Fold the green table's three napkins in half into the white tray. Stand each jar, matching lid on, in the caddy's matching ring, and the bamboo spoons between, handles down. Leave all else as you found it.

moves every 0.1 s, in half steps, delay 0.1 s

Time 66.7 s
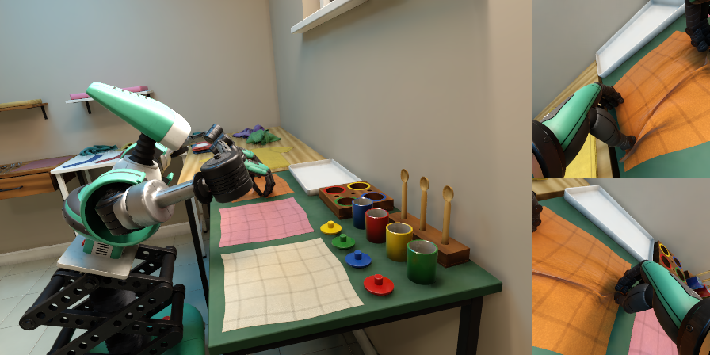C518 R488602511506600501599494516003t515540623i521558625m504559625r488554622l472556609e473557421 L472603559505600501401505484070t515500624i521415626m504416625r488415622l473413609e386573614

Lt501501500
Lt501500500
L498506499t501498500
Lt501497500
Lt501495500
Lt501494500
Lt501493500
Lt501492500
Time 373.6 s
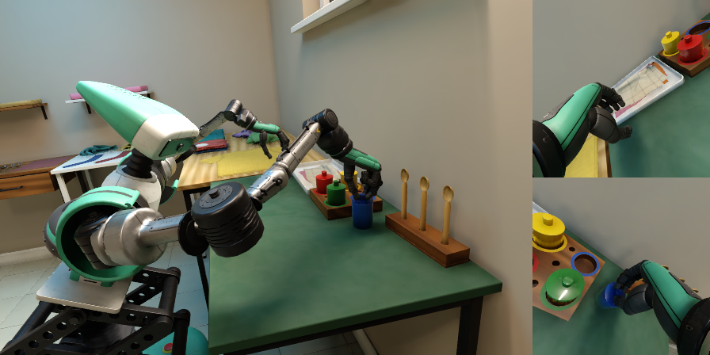C518 R554584438500600500599500516010t515534624i524559625m506559625r490543556l478542551e479558369 L503577537517598502402517489041t514481624i521425625m504425626r487425622l472423609e405569576

Rt500498500m500503500
Rm500503500
Rt500497500i500503500m500503500r500499502l500500503
R500496500t500495500i500504500m500504500r500498506l501498505
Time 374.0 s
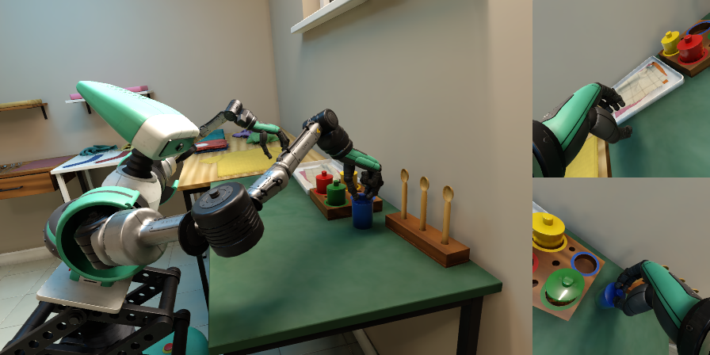C518 R554584438500600500599500516015t515532624i524562625m506562625r490543556l478542551e479558369 L503577537517598502402517489041t514481624i521425625m504425626r487425622l472423609e405569576

R500494500t500496500r500498504l501497505
Rt501494500i500506500m501506500r500498506l501498504
R500496500r500499505l500500503
R500498500r500499505l500500503
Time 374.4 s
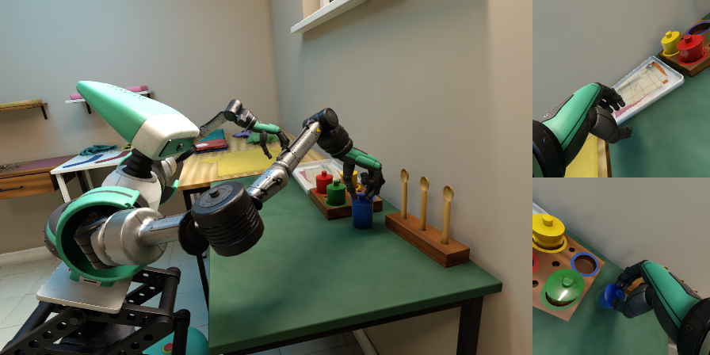C518 R554584439500600500599500516024t515527624i524567625m506567625r490541561l479539556e479558370 L503577537517598502402517489041t514481624i521425625m504425626r487425622l472423609e405569576

Rt500497500i500502500m500503500r500500502
Rt500492500i500507500m500507500r500500501
Rt500487500i500512500m500512500
Rt500484500i500515500m500515500
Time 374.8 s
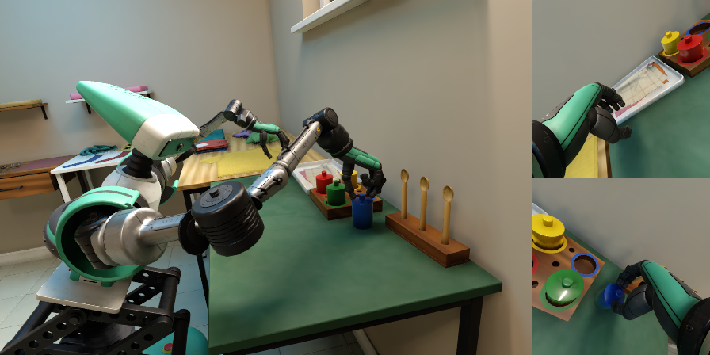C518 R554583439500600500599500516034t515522624i524572625m507572625r490540566l478539559e479558370 L503577537517598502402517489041t514481624i521425625m504425626r487425622l472423609e405569576

hold
hold
hold
hold
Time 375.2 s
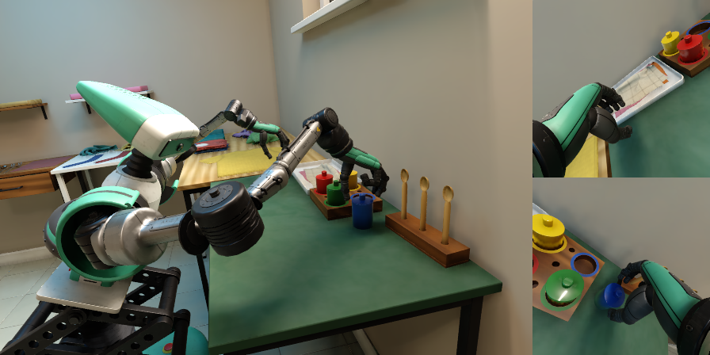C518 R554584439500600500599500516064t515507624i524586625m507587625r490540566l478539559e479558370 L503577537517598502402517489041t514481624i521425625m504425626r487425622l472423609e405569576

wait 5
R500504500
R500510500
R498512500
R498510500
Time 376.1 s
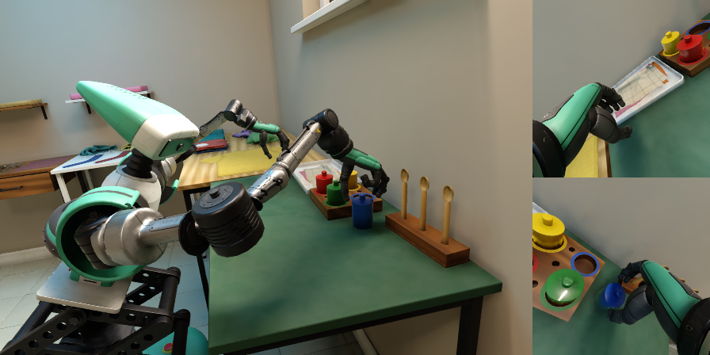C518 R554585439500600500599500516065t515506624i524587625m507587625r490540566l478539559e479559369 L503577537517598502402517489041t514481624i521425625m504425626r487425622l472423609e405569576

R500510500
R500510498
R500512498
R498512500
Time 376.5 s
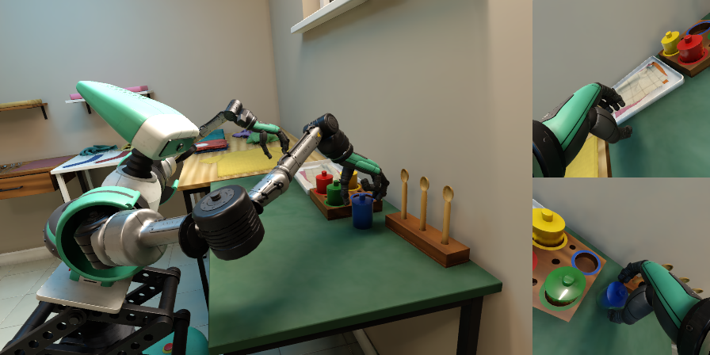C518 R554587439500600500599500516065t515506624i524587625m507587625r490540566l478539559e479560369 L503577537517598502402517489041t514481624i521425625m504425626r487425622l472423609e405569576

R498512500
R500510500
R500510500
R500508500
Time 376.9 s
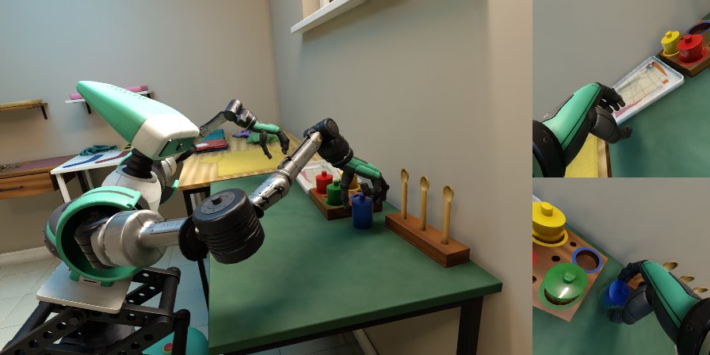C518 R554590438500600500599500516065t515506624i524587625m507587625r490540566l478539559e479561368 L503577537517598502402517489041t514481624i521425625m504425626r487425622l472423609e405569576

R498506500
hold
hold
R500498500
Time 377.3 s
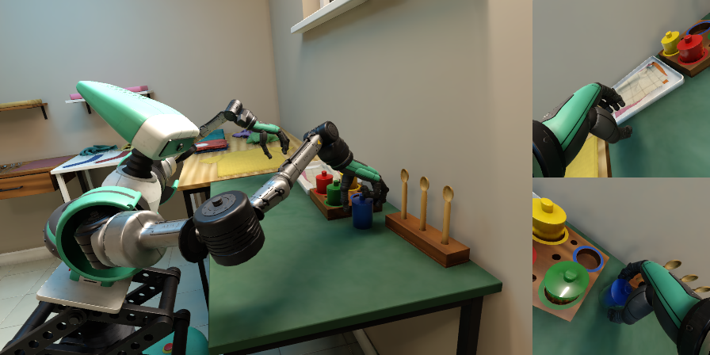C518 R554591439500600500599500516065t515506624i524587625m507587625r490540566l478539559e479562368 L503577537517598502402517489041t514481624i521425625m504425626r487425622l472423609e405569576

Rt500503500i500497500m500498500
Rt500507500i500494500m500495500
hold
Rt500506500i500494500m500495500
Rt500505500i500495500m500495500
Ri500495500m500495500
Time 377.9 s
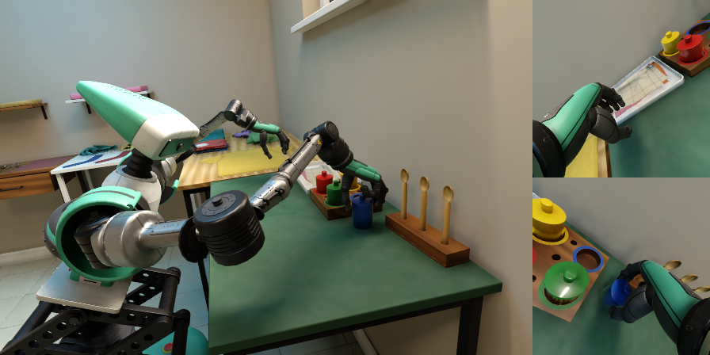C518 R554591439500600500599500516053t515513624i524580625m507582625r490540566l478539559e479562368 L503577537517598502402517489041t514481624i521425625m504425626r487425622l472423609e405569576

Rt500504500i500495500m500495500
Rt500499500i500501500m500495500
Rt500505500i499498500m500498500
Rt501513499i499495500m500496499r500500498l501500498
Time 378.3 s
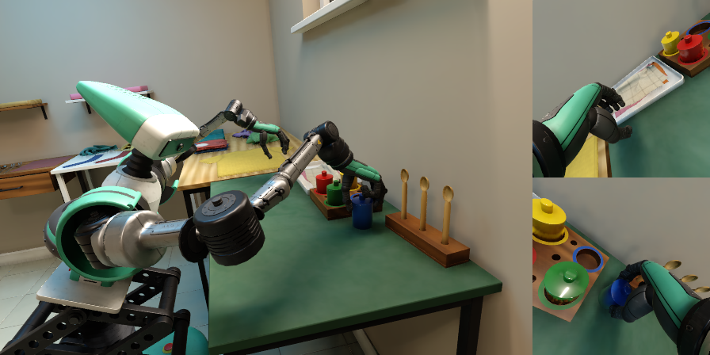C518 R554591439500600500599500516048t515514624i524577625m507577625r490540566l478539559e479562368 L503577537517598502402517489041t514481624i521425625m504425626r487425622l472423609e405569576

Rt501522497i499490499m500493498r500500497
Rm499492497l501500497
Rt501521496i499488498m499489497r500500497
Rt502521496r500500497l501500498
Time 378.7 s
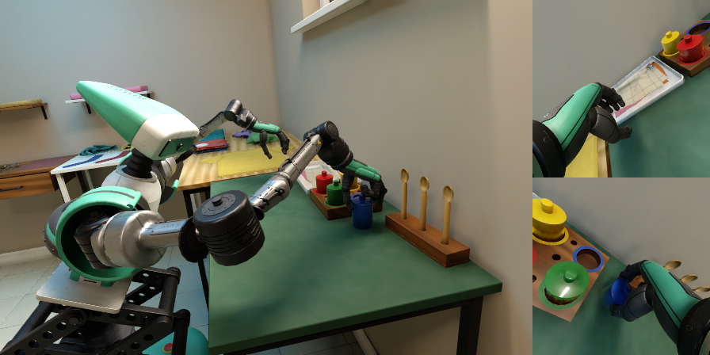C518 R554591439500600500599500516045t515517624i524577626m506577625r490540563l479539557e479562368 L503577537517598502402517489041t514481624i521425625m504425626r487425622l472423609e405569576

Rl500500498
Rr500500497l500500498
R500494500
R500488500500498500500r500501497l500501498
R500474500500496500500
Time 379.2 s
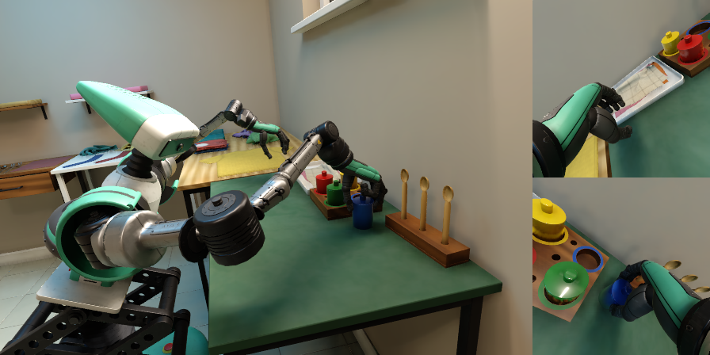C518 R554591439500600500599500516045t515517625i524576625m506577625r490540559l479539554e479562368 L503577537517598502402517489041t514481624i521425625m504425626r487425622l472423609e405569576

R500462500500494500500
R505452509500486500500r499501498l500501498
R513452520500476500500
R521462531500474498500
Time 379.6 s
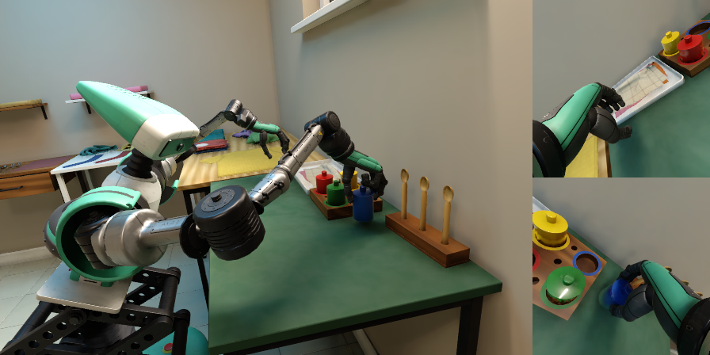C518 R555584439500600500598500521045t515517625i524576625m506577625r490541557l479540552e480559370 L503576537517598502402517489041t514481624i521425625m504425626r487425622l472423609e405569576

R522476537500474498500r500502499l500501500e508484539
R521484545500474500500e507490545
R518488552500474500500
R513498557500478500500
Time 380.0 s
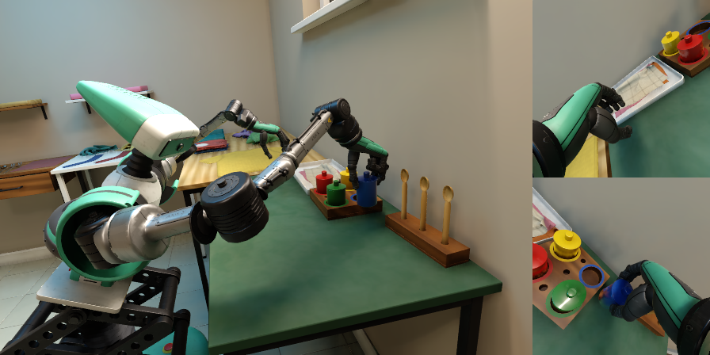C518 R559578447500600500592500540045t515517625i524576625m506577625r490543556l478542551e482557379 L503577537517598502402517489041t514481624i521425625m504425626r487425622l472423609e405568576

R508502555502482498500
R503504548502484498500
R500506542502486498500
R499506531500490500500
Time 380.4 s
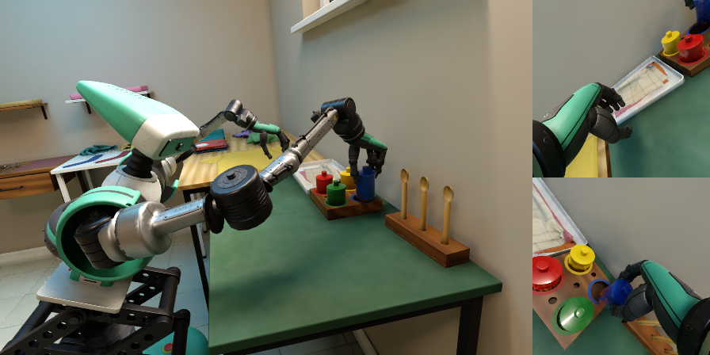C518 R561579458500600500585500553045t515517625i524576625m506577625r490543556l478542551e483557390 L503577537517598502402517489041t514481624i521425625m504425626r487425622l472423609e405569576

R497506521500494500500
R498502510
hold
hold
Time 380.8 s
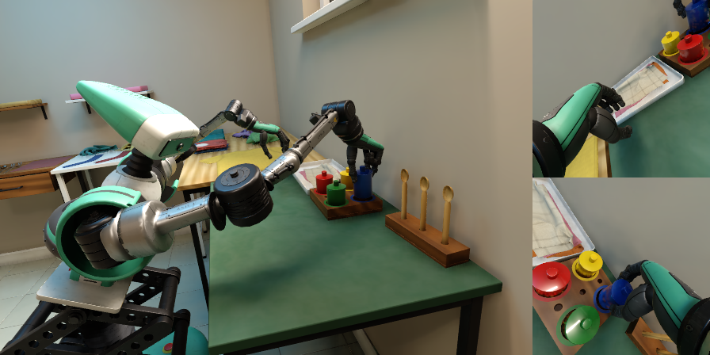C518 R561581463500600500582500558045t515517625i524576625m506577625r490543556l478542551e484558394 L503577537517598502402517489041t514481624i521425625m504425626r487425622l472423609e405568576

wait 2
R498498498
R496502499
R496506499
R498510500
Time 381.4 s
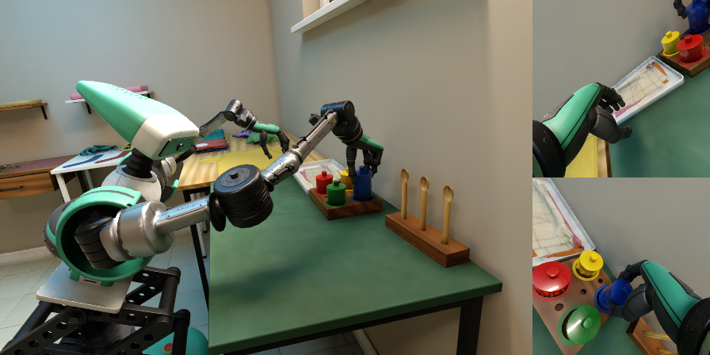C518 R561581463500600500582500557045t515517625i524576625m506577625r490543556l478542551e484558393 L503577537517598502402517489041t514481624i521425625m504425626r487425622l472423609e405568576

R498510500
R498510500
R500510500
R500510500
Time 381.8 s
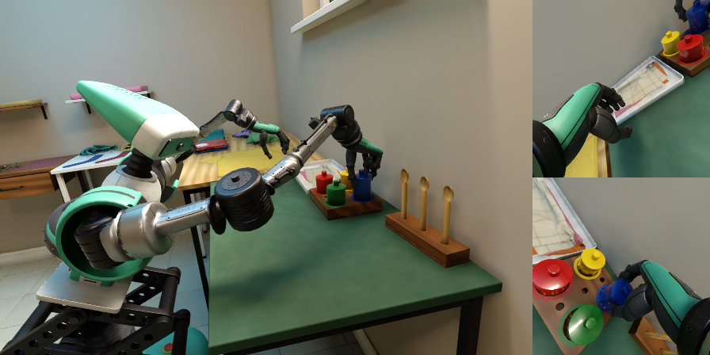C518 R561584463500600500582500557045t515517625i524576625m506577625r490543556l478542551e484560392 L503577537517598502402517489041t514481624i521425625m504425626r487425622l472423609e405569576

R500510500
R498508498
R498508498
R498508500
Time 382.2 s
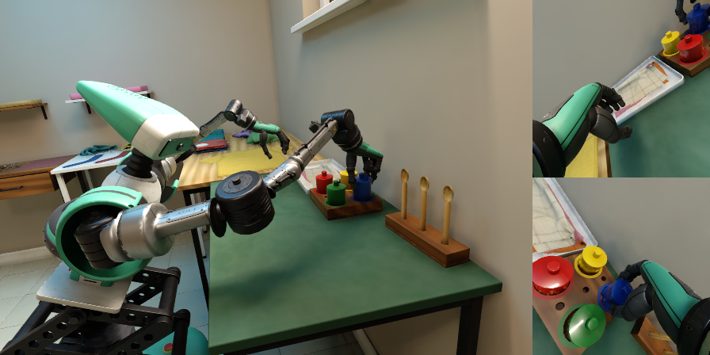C518 R561586463500600500582500557045t515517625i524576625m506577625r490543556l478542551e484561391 L503577537517598502402517489041t514481624i521425625m504425626r487425622l472423609e405568576

R500510500
R500508500
R498506500e499496496
R498504500
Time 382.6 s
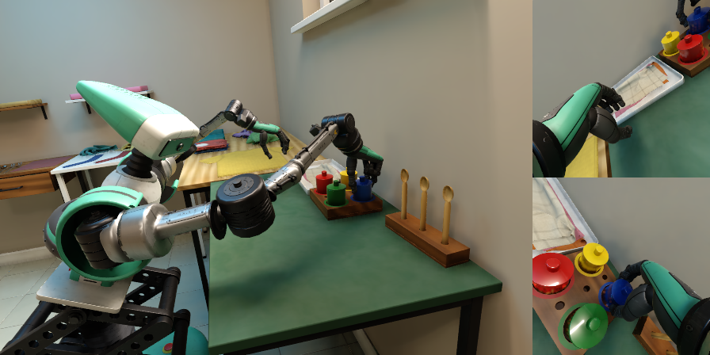C518 R561588463500600500582500557045t515517625i524576625m506577625r490543556l478542551e484562391 L503577537517598502402517489041t514481624i521425625m504425626r487425622l472423609e405569576

R498506500
R500498500
hold
hold
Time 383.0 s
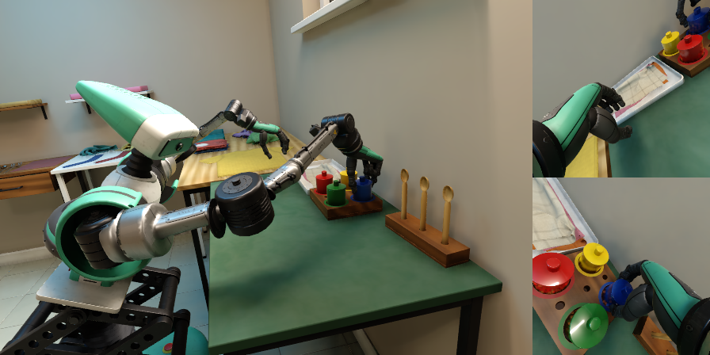C518 R561588463500600500582500557045t515517625i524576625m506577625r490543556l478542551e484561391 L503577537517598502402517489041t514481624i521425625m504425626r487425622l472423609e405569576

R498498500
hold
hold
Rt501517497i499491499m501492499
Rt500507499i500497499m500497499
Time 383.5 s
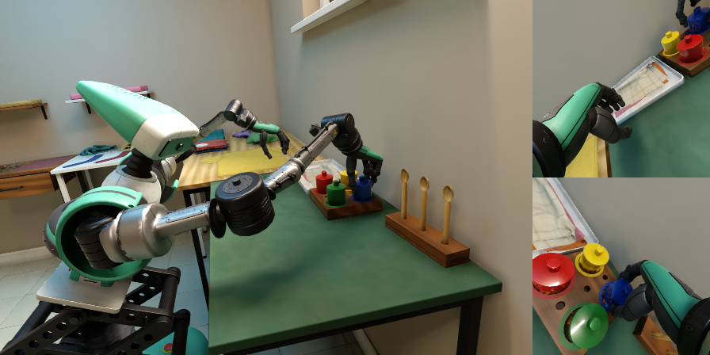C518 R561588463500600500582500557045t515517625i524576625m506577625r490543556l478542551e484561391 L503577537517598502402517489041t514481624i521425625m504425626r487425622l472423609e405569576

Rt500499500i500501500m499500500
Rt500499500i500501500m499501500
Rt500498500i500502500m500502500
Rt500498500i500502500m500502500
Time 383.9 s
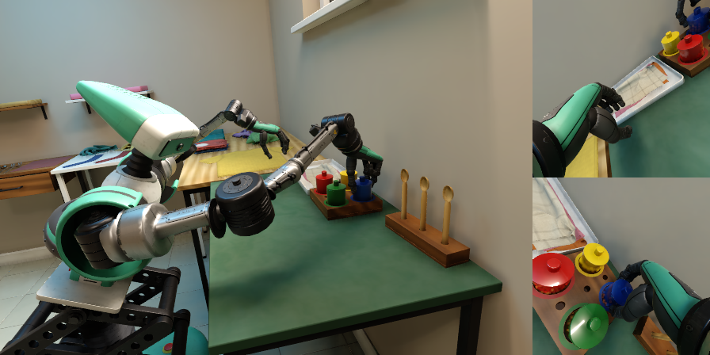C518 R561588463500600500582500557048t514515625i524578626m505579625r490543556l478542551e484561391 L503577537517598502402517489041t514481624i521425625m504425626r487425622l472423609e405569576

Rt500495500i500505500m500505500r500499501l500500501
Rt501494500i500506500m500505500r500498504l501498503
Rt501496500l501497504
Ri500502500m501502500r500499507l500499504
Rr500499505l500500502
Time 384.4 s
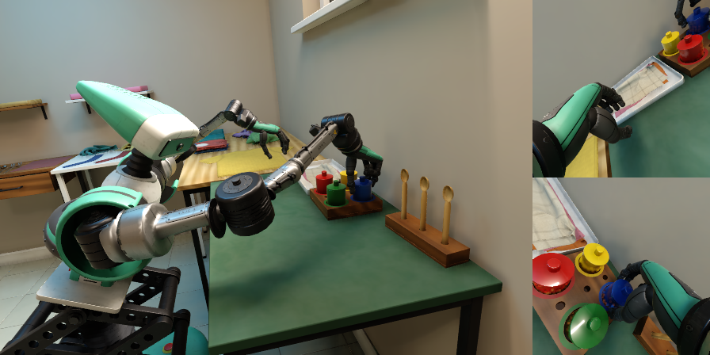C518 R561588463500600500582500557060t515509625i524584625m506584625r490541559l478540554e484561391 L503577537517598502402517489041t514481624i521425625m504425626r487425622l472423609e405569576

Rr500499504l500500502
Rr500500502
Rr500500502l500500502
hold
Rl501500502
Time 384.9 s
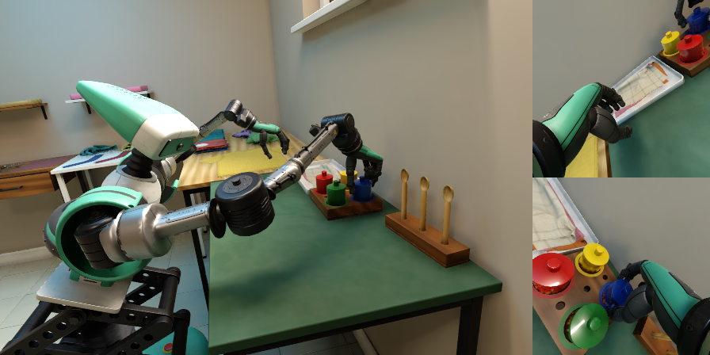C518 R561588463500600500582500557061t515509625i524584625m506585625r490540565l478540558e484561391 L503577537517598502402517489041t514481624i521425625m504425626r487425622l472423609e405569576

R500492500
R500482500
R498466500
R498450498t500502500i500498500m500498500
R496438488500502500500t500504500
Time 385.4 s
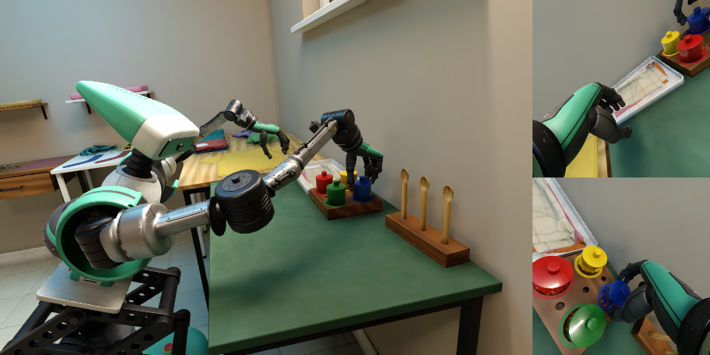C518 R561585463500600500582500557061t515509625i524584626m506585625r490540566l479540559e484560392 L503577537517598502402517489041t514481624i521425625m504425626r487425622l472423609e405569576

R492434477502504498500t500501500i500499500
R492438461503512493500
R494444446504520489500t500505500i500497500m500497500
R496454436506522489500t500501500i500498500m500498500e486486433
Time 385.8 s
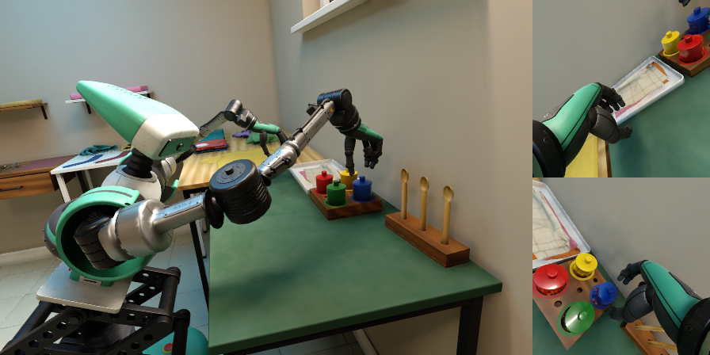C518 R560572459502600501584497554057t515511625i524583626m506583625r490540566l479540559e483555390 L503577537517598502402517489041t514481624i521425625m504425626r487425622l472423609e405569576

R502462431506520489500t500504500i500495500m500495500e484486436
R508470430505518491500t500504500i500495500m500495500
R512472429505516491500t500506500i500495500m500495500
R514476429503516491500t500504500i500495500m500495500
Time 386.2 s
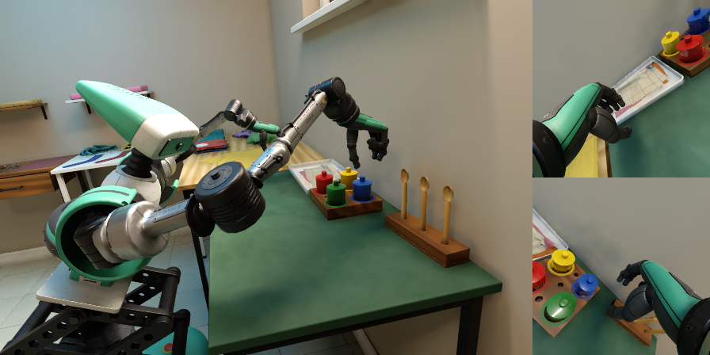C518 R561563445511599505591488540049t515514625i524578626m506578625r490540566l479540559e480552377 L503576537517598502402518489041t514481624i521425625m504425626r487425622l472423609e405568576

R517480427503516491500t500504500i500494500m500495500
R518484429503514493500t500504500i500494500m500495500
R520490428503514493500t499504500i500494500m500495500
R522492428503512493500t499505500m500496500e484502464
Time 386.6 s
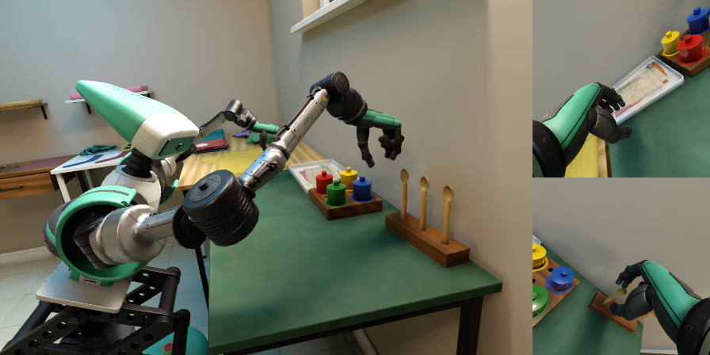C518 R564559430517598506594482530037t516520625i524571626m506572625r490540566l479540559e477553368 L503577537517598502402517489041t514481624i521425625m504425626r487425622l472423609e405568576

R526496429501510494500t500505500i500497500m500496500
R528496429501510494500t500503499m500498499
R532496432501510494500t501508498i499495499m500495499r500500499l500500499
R534496432501508494500t500501500i500499500m500499500r500500501l500499501
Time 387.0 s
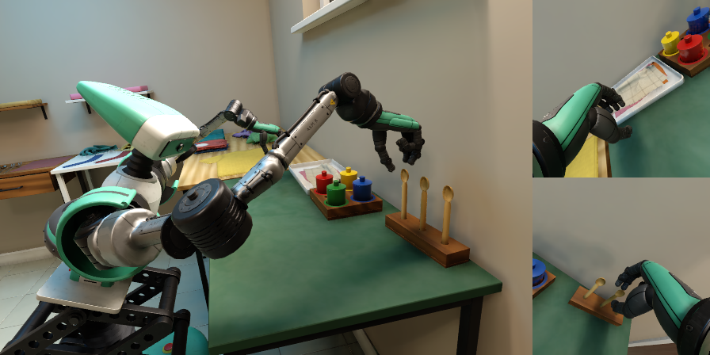C518 R569558414523597505595477522027t515525624i524567626m506567625r490540566l479540559e474554361 L503577537517598502402517489041t514481624i521425625m504425626r487425622l472423609e405569576

R539498436501508494500t500506499i500497499m500497499r500500499l500499500
R538502442501506496500t499498501i500501500m500501500r500500501l500500501
R533504453499504496500t500502500i500499500m500498500
R526504468t500498501i500502501m500501501e498496502
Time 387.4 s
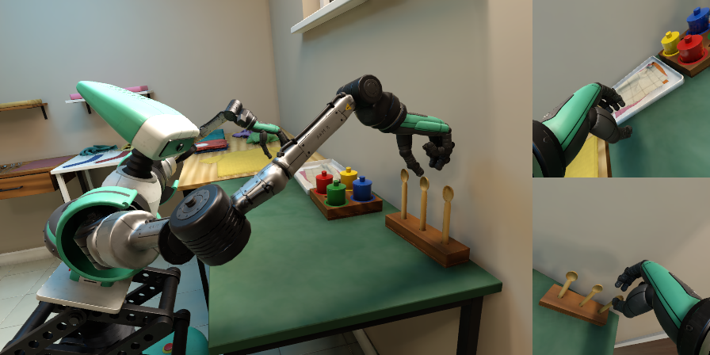C518 R577558401526596505595473516019t515530624i524564625m506565624r490540566l479539559e474556360 L503577537517598502402517489041t514481624i521425625m504425626r487425622l472423609e405569576

R517504481
R507500491i500501500
hold
hold
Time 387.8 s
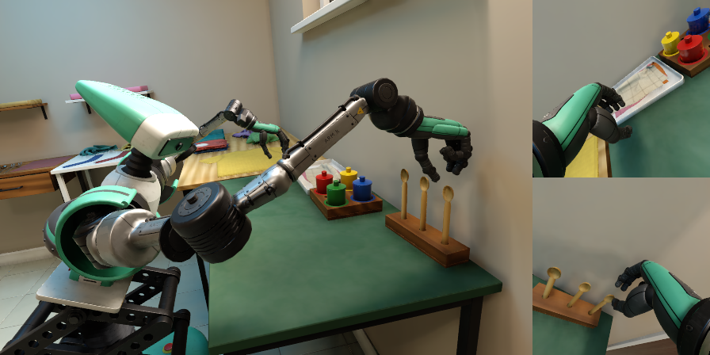C518 R581559396527596504595473515022t515528625i524566626m506565625r490540566l479539560e474555361 L503576537517598502402517489041t514481624i521425625m504425626r487425622l472423609e405568576

R500498500
hold
R502504500
R504510499
R504518499
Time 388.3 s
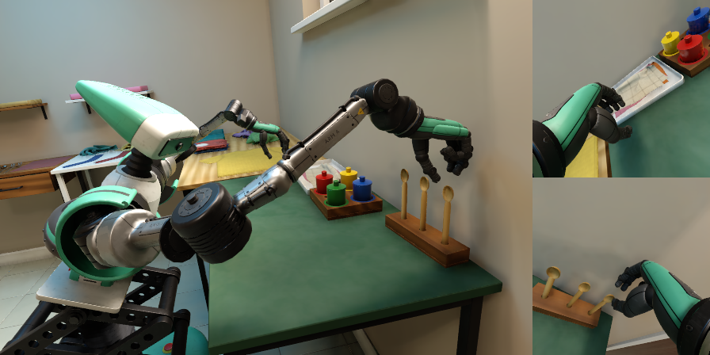C518 R581559396527596504595472515023t515528625i524566625m506565625r490540566l479539560e474555361 L503577537517598502402517489041t514481624i521425625m504425626r487425622l472423609e405568576

R504524499
R502532500
R500538500
R498540500
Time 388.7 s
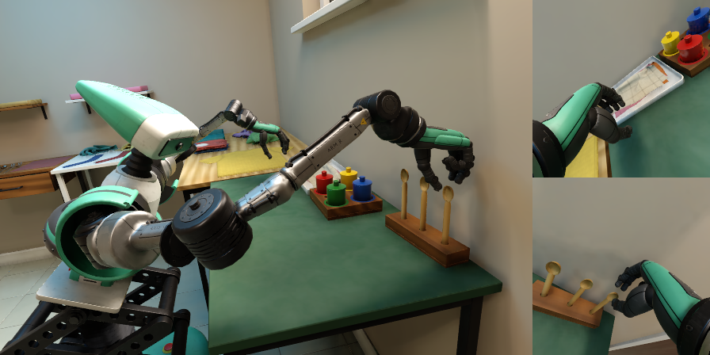C518 R582565395527596504595472515023t515528625i524566625m506565625r490540566l479539560e474558360 L503577537517598502402517489041t514481624i521425625m504425626r487425622l472423609e405568576

R498540498
R500534500
R500530500
R500524500
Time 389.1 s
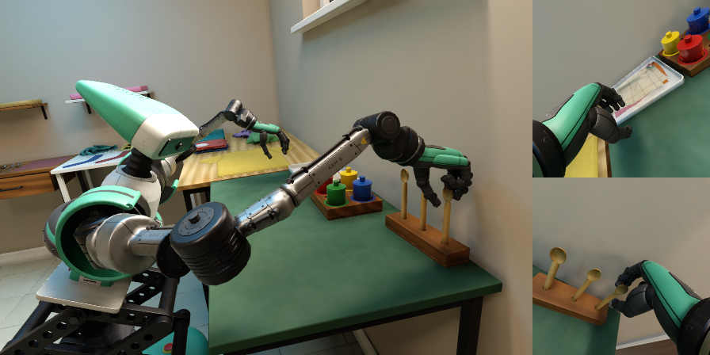C518 R582573396527596504595472515023t515528625i524566625m506565625r490540566l479539560e474562357 L503577537517598502402517489041t514481624i521425625m504425626r487425622l472423609e405568576

R498516500
R498506500
hold
R500500500
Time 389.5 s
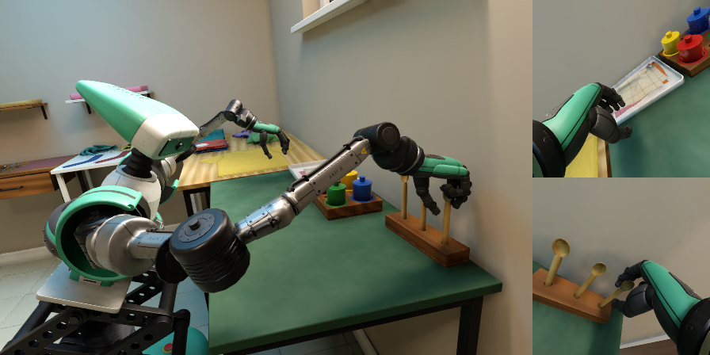C518 R582577395527596504595472515023t515528625i524566625m506565625r490540566l479539560e473564356 L503577537517598502402517489041t514481624i521425625m504425626r487425622l472423609e405568576

hold
Rt500503500i500498500m500498500
Rt500506500i500495500m500495500
hold
Rt500505500i500495500m500495500
Rt500505500i500495500m500495500
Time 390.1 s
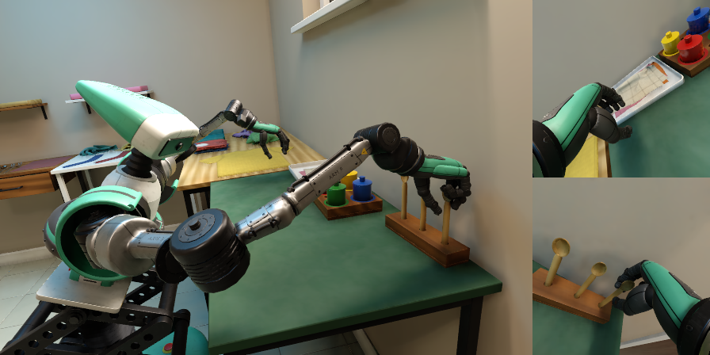C518 R582577395527596504595472515014t515532625i524562625m506562625r490540566l479539560e473564356 L503577537517598502402517489041t514481624i521425625m504425626r487425622l472423609e405568576

Rt500505500i500495500m500495500
Rt500505500i500495500m500495500
Rt500501500i500498500m500499500
Rt500506498i499498499m500498499r500500499
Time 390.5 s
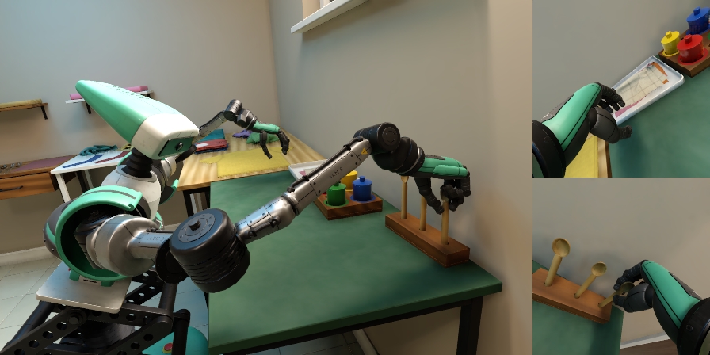C518 R582577396527596504595472515006t515536625i524557626m506557626r490540566l479539560e473564356 L503577537517598502402517489041t514481624i521425625m504425626r487425622l472423609e405568576

Rt501511496i499496498m500496497r500500497l500500497
Rt501514495i499494498m499494497l501500497
Ri499494498m499494497r500500497
Ri498493498m499493497r500500497l501501498
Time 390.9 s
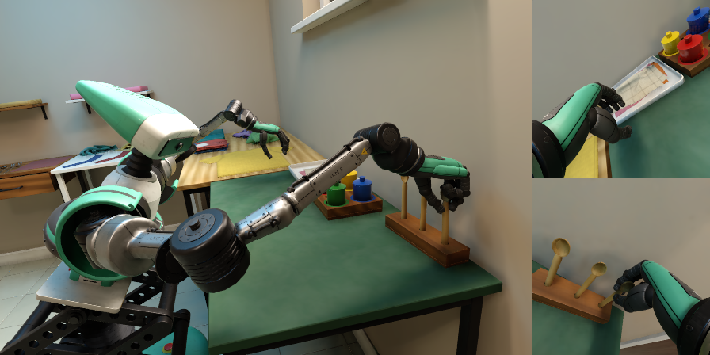C518 R582577396527596504595472515003t515538624i524557625m506557625r490540564l479539557e473564356 L503577537517598502402517489041t514481624i521425625m504425626r487425622l472423609e405568576

Rr500500497l501500498
Ri498492497r500500497l500500498
Rr500500497l500500498
R500496500
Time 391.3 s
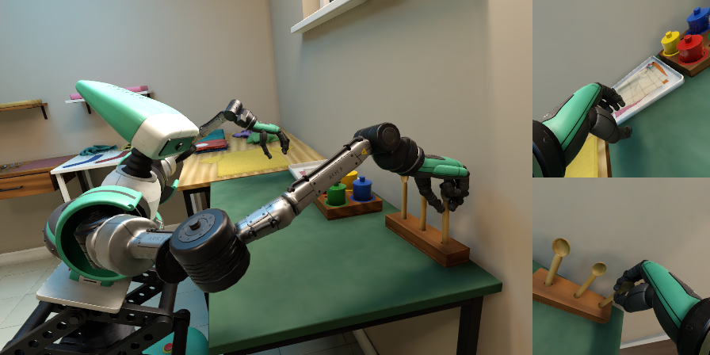C518 R582577396527596504595472515002t515539624i523557626m505555625r490540561l479540555e473564356 L503577537517598502402517489041t514481624i521425625m504425626r487425622l472423609e405568576

R500492500r500501497l500501498
R498486500
R498480500
R500476500m500495498r499501499l500501498
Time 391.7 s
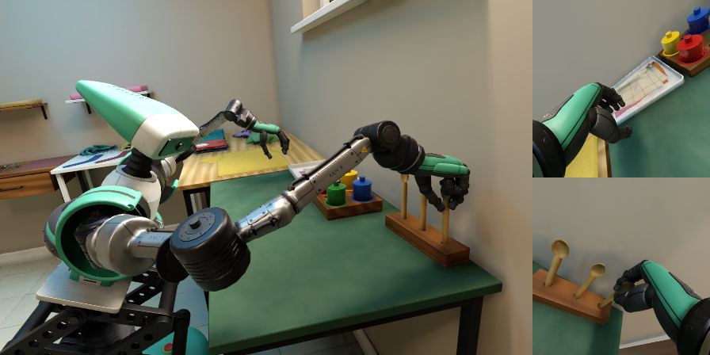C518 R582576396527596504595472516002t515538624i523556625m505555625r490541558l479541553e473563356 L503577537517598502402517489041t514481624i521425625m504425626r487425622l472423609e405568576

R500476500
R498476498
R500476498r500501499
R500476500
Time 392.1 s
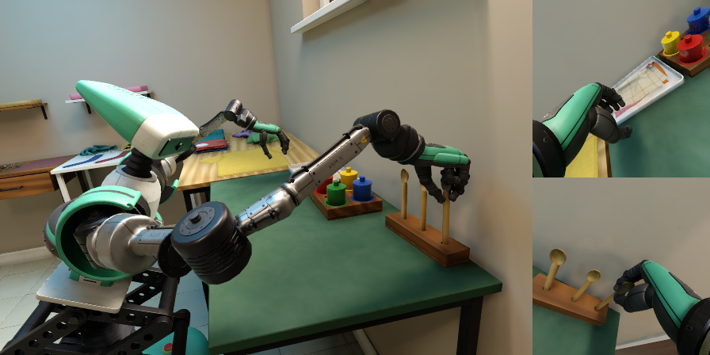C518 R582571395527596504595472515002t515538624i523556625m505555625r490541557l478542551e474561358 L503577537517598502402517489041t514481624i521425625m504425626r487425622l472423609e405568576

R498480502
R498486500
hold
hold
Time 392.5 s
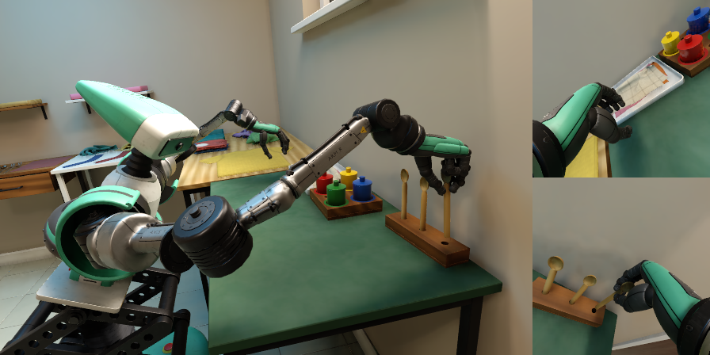C518 R582567396527596504595472515002t515538624i523556625m505555625r490542556l478542551e474560359 L503577537517598502402517489041t514481624i521425625m504425626r487425622l472423609e405568576

R500500500
hold
R494496499e493492493
R486490498
R469480499
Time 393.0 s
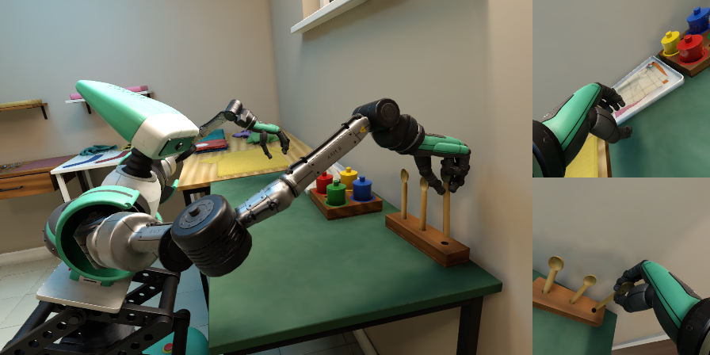C518 R582566396527596504595472516002t515538624i523556625m505555625r490542556l478542551e474559359 L503577537517598502402517489041t514481624i521425625m504425626r487425622l472423609e405568576

R458474504
R449472514
R445474524
R445476539500500502500
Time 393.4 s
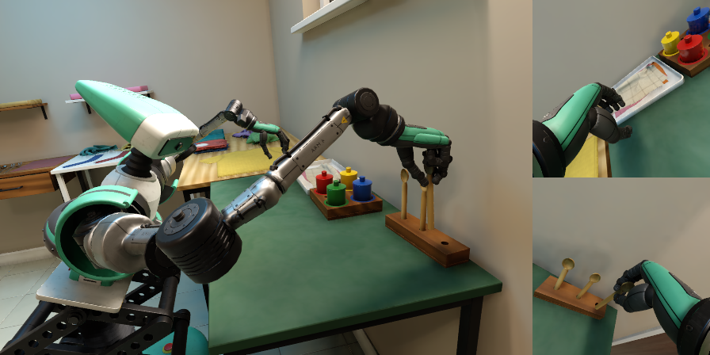C518 R573561397528596504595472515002t515538624i523556625m505555625r490542556l478542551e471558354 L503577537517598502402517489041t514481624i521425625m504425626r487425622l472423609e405568576

R447478550
R456484559
R467490564e506484513
R477492564
